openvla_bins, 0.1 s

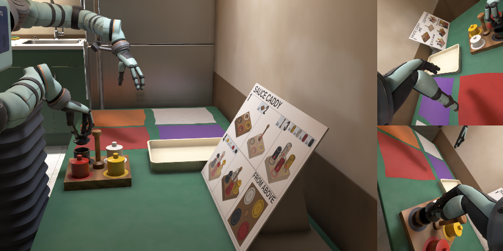R -307 25 1176, 4 94 33, 78 -24 58, 6, tips 13 28 105, 18 46 106, 3 47 107. L -201 -138 1402, -1 96 29, -75 -20 63, 81, tips 13 10 103, 18 -89 104, 3 -89 105. Base. Camera 483, 1 -96 -29

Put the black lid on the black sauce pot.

128 132 129 128 128 128 0 128 128 128 128 128 128 128 128 128 128 128 128 128 128 128 255 128 128 128 128 128 128 128 128 128 128 128 128
